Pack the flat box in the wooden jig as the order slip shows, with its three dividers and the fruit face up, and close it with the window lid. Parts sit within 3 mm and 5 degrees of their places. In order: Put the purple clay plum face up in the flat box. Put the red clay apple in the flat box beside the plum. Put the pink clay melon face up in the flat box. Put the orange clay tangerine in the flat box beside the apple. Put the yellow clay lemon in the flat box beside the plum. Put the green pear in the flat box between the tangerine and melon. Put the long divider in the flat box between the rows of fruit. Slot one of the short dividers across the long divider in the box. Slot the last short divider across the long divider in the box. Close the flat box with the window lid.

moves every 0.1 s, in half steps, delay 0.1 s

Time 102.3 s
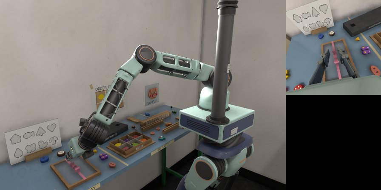C515 R426617433448565556573499568032e500520453

hold
hold
R500514500
R500528500
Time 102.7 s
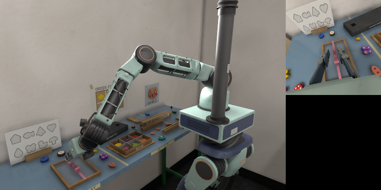C515 R426617433448564556573500568032e500519454

R502536501
R502536501
R500530500
R500524500
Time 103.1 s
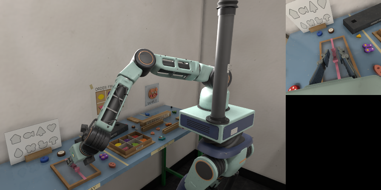C515 R426624434448564556573500568032e499524452

R500512500
hold
hold
R500500500500500500478
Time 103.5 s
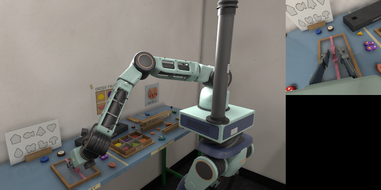C515 R426627433448564556573500568032e499526451

hold
hold
hold
hold
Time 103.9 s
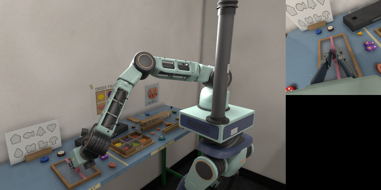C515 R426627433448564556573500568015e499526451

hold
R500496500
R500482500
R503464503500502500500
R516446515500514500500e505468511
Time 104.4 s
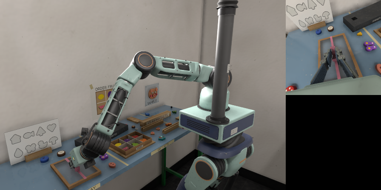C515 R426625433448564556573500569015e499525452

R535434533500530500500e504468516
R556436554500552500500
R575446573500568500500
R583460581500574500500
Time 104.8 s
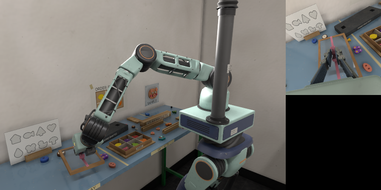C515 R433613440461565565586501551015e500518455

R586468586501578498500
R589478588501578498500e491500549
R591486589501578498500e491500564
R592494591501576498500e498486560
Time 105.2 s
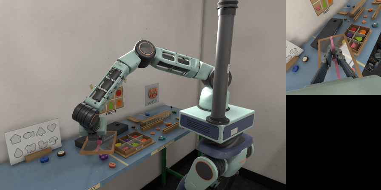C515 R451606458501565576600501498015e499515462

R591500589501576498500e503480563
R586506582502570500500
R574516571500560500500
R553524549500542500500
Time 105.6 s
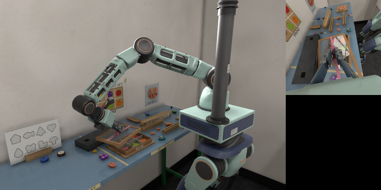C515 R473606479543565563582500443015e500511481

R529526528500524498500
R515518511
R505506503
hold
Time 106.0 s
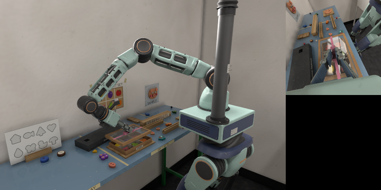C515 R479610484553565555572499431015e500512485

hold
hold
R505510511
R509520522
